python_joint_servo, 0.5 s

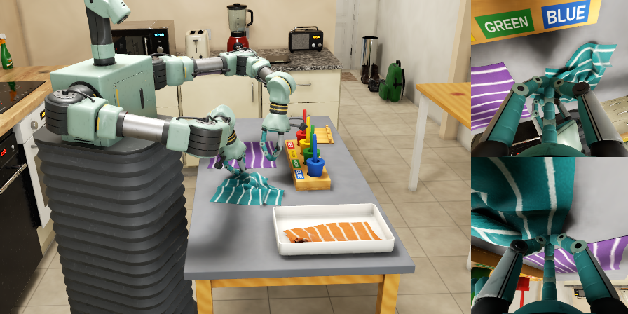R joints 79 -12 -102 96 -138 75 133, 348 248 18, 11 37 -92, -78 61 15, 0, tips 0 -7 147, 6 5 147, -7 4 147. L joints 88 56 -94 105 -110 93 -25, 462 264 83, -6 -21 -97, 71 -70 11, 0, tips 0 7 146, 7 -4 148, -6 -4 147. Torso joints 389. Base. Camera 907 -1142 739, -35 84 -41, 93 37 -3
right.servo_j([1.385, -0.214, -1.774, 1.672, -2.401, 1.315, 2.322])
right.gripper.move(0.000)
right.move_thumb(0.000, -0.007, 0.147)
right.move_index(0.006, 0.005, 0.147)
right.move_middle(-0.007, 0.004, 0.147)
left.servo_j([1.529, 0.978, -1.633, 1.840, -1.920, 1.627, -0.442])
left.gripper.move(0.000)
left.move_thumb(0.000, 0.007, 0.146)
left.move_index(0.007, -0.004, 0.148)
left.move_middle(-0.006, -0.004, 0.147)
torso.move(0.389)
base.move(0.000, 0.000, 0.000)

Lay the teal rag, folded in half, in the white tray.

right.servo_j([1.379, -0.213, -1.783, 1.688, -2.418, 1.316, 2.342])
right.gripper.move(0.046)
right.move_thumb(0.000, 0.025, 0.124)
right.move_index(-0.032, -0.018, 0.109)
right.move_middle(0.028, -0.016, 0.111)
left.servo_j([1.523, 0.976, -1.634, 1.848, -1.928, 1.620, -0.424])
left.move_thumb(0.000, 0.003, 0.145)
left.move_index(0.001, -0.001, 0.145)
left.move_middle(-0.001, -0.001, 0.144)
torso.move(0.390)
